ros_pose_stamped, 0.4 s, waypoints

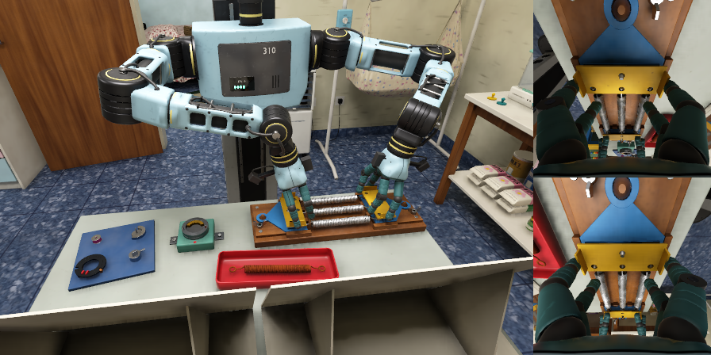R 421 51 46, 1 27 -96, -100 6 0, 106, tips 18 -60 131, 19 62 131, -19 41 135, -19 -42 135. L 434 238 44, -2 -27 -96, 100 -7 -1, 106, tips 19 60 131, 19 -62 131, -19 -39 134, -19 40 135. Base. Camera 997 -133 535, -81 15 -56, 19 98 -1
right_pose: {position: {x: 0.4214, y: 0.0513, z: 0.0456}, orientation: {x: -0.678, y: 0.722, z: 0.095, w: 0.097}}
right_gripper: {position: 0.1060}
right_thumb: {thumb_x: 0.0183, thumb_y: -0.0604, thumb_z: 0.1312}
right_index: {index_x: 0.0186, index_y: 0.0618, index_z: 0.1312}
right_middle: {middle_x: -0.0186, middle_y: 0.0415, middle_z: 0.1351}
right_ring: {ring_x: -0.0186, ring_y: -0.0415, ring_z: 0.1351}
left_pose: {position: {x: 0.4338, y: 0.2377, z: 0.0442}, orientation: {x: 0.725, y: 0.675, z: -0.102, w: 0.092}}
left_gripper: {position: 0.1060}
left_thumb: {thumb_x: 0.0188, thumb_y: 0.0601, thumb_z: 0.1312}
left_index: {index_x: 0.0186, index_y: -0.0621, index_z: 0.1308}
left_middle: {middle_x: -0.0186, middle_y: -0.0392, middle_z: 0.1345}
left_ring: {ring_x: -0.0186, ring_y: 0.0402, ring_z: 0.1348}
base: {forward: 0.0000, left: 0.0000, turn_left: 0.000}

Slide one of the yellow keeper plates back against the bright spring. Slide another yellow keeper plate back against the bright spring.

right_pose: {position: {x: 0.4208, y: 0.0516, z: 0.0367}, orientation: {x: -0.678, y: 0.722, z: 0.095, w: 0.098}}
right_gripper: {position: 0.0911}
right_thumb: {thumb_x: 0.0183, thumb_y: -0.0487, thumb_z: 0.1336}
right_index: {index_x: 0.0186, index_y: 0.0424, index_z: 0.1346}
right_middle: {middle_x: -0.0186, middle_y: 0.0414, middle_z: 0.1348}
right_ring: {ring_x: -0.0186, ring_y: -0.0415, ring_z: 0.1347}
left_pose: {position: {x: 0.4334, y: 0.2380, z: 0.0371}, orientation: {x: 0.725, y: 0.675, z: -0.101, w: 0.092}}
left_gripper: {position: 0.0912}
left_thumb: {thumb_x: 0.0188, thumb_y: 0.0470, thumb_z: 0.1339}
left_index: {index_x: 0.0186, index_y: -0.0393, index_z: 0.1348}
left_middle: {middle_x: -0.0186, middle_y: -0.0388, middle_z: 0.1345}
left_ring: {ring_x: -0.0186, ring_y: 0.0399, ring_z: 0.1348}
base: {forward: -0.0001, left: -0.0001, turn_left: 0.000}
